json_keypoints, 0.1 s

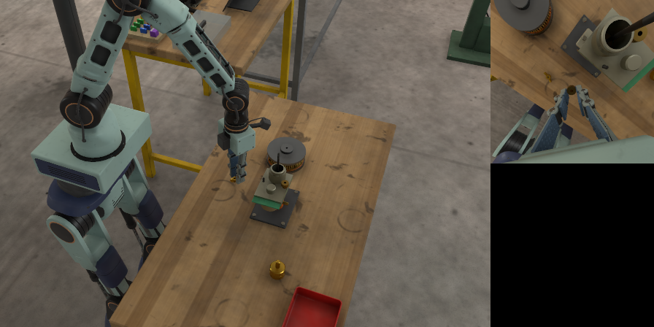R 398 112 116, 0 0 -100, 82 -57 0, 20. Base. Camera 788 -823 1185, -26 65 -71, 93 37 0
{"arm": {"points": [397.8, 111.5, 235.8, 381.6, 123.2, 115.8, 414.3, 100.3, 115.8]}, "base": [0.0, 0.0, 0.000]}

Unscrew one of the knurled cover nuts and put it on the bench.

{"arm": {"points": [371.4, 116.1, 196.8, 358.8, 127.2, 76.9, 382.2, 104.9, 76.7]}, "base": [0.0, 0.1, 0.000]}
